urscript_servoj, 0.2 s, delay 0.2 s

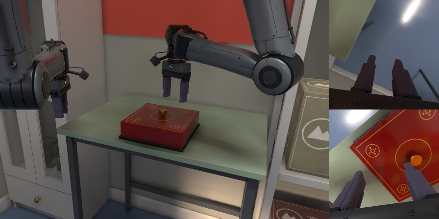R joints -25 13 -10 131 29 -105 65, 274 -260 995, 0 -1 -100, 98 21 0, 70. L joints 8 -2 -23 89 14 -97 68, 452 96 933, 0 0 -100, -85 53 0, 31. Torso joints 617. Base. Camera -451 251 1269, 79 -51 -35, -53 -85 4
servoj([-0.4330, 0.2332, -0.1764, 2.2816, 0.4990, -1.8403, 1.1337]) # right
rq_move(65) # right
servoj([0.1403, -0.0320, -0.4093, 1.5526, 0.2431, -1.6984, 1.1810]) # left
rq_move(170) # left
set_torso([0.617])
set_base([0.000, 0.000, 0.0000])

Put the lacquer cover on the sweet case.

servoj([-0.4682, 0.2396, -0.1804, 2.3049, 0.5021, -1.8304, 1.1404]) # right
servoj([0.1406, -0.0313, -0.4104, 1.5529, 0.2434, -1.6980, 1.1818]) # left
set_base([0.000, 0.000, 0.0003])
